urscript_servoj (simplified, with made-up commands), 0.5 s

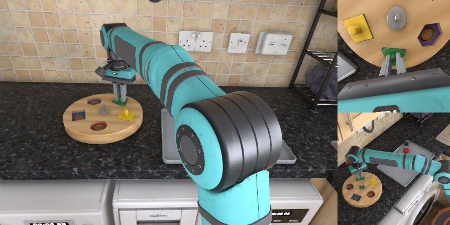R joints -23 20 75 0 86 43, 792 314 56, 0 0 -100, 34 94 0, 13. Camera 49 201 476, 83 -8 -55, -7 -100 5
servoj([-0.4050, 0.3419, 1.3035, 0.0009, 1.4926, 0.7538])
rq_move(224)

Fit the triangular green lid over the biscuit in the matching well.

rq_move(180)
